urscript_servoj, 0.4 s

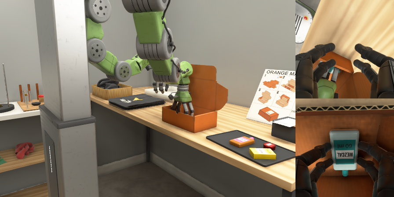R joints -36 31 13 48 144 111 89, 515 119 843, 0 1 -100, -3 100 1, 49, tips 18 -32 146, 18 33 146, -18 32 146, -18 -32 146. L joints 10 -8 52 77 66 -156 -92, 494 275 975, 7 4 -100, 85 52 8, 37, tips 18 26 146, 18 -26 147, -18 -26 146, -18 27 147. Torso joints 781. Base. Camera -321 -813 1211, 54 82 -21, 83 -55 -1
servoj([-0.6289, 0.5335, 0.2264, 0.8350, 2.5191, 1.9325, 1.5464]) # right
rq_move(157) # right
set_thumb([0.018, -0.032, 0.146]) # right
set_index([0.018, 0.033, 0.146]) # right
set_middle([-0.018, 0.032, 0.146]) # right
set_ring([-0.018, -0.032, 0.146]) # right
servoj([0.1669, -0.1456, 0.9103, 1.3362, 1.1436, -2.7288, -1.5999]) # left
rq_move(181) # left
set_thumb([0.018, 0.026, 0.146]) # left
set_index([0.018, -0.026, 0.147]) # left
set_middle([-0.018, -0.026, 0.146]) # left
set_ring([-0.018, 0.027, 0.147]) # left
set_torso([0.781])
set_base([0.000, 0.000, 0.0000])

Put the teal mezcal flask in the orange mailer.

servoj([-0.6279, 0.5299, 0.2278, 0.8385, 2.5198, 1.9320, 1.5457]) # right
rq_move(137) # right
set_thumb([0.018, -0.038, 0.146]) # right
set_index([0.018, 0.039, 0.146]) # right
set_middle([-0.018, 0.039, 0.146]) # right
set_ring([-0.018, -0.039, 0.146]) # right
servoj([0.1668, -0.1470, 0.9117, 1.3366, 1.1442, -2.7296, -1.5992]) # left
rq_move(180) # left
set_base([0.000, 0.000, -0.0002])
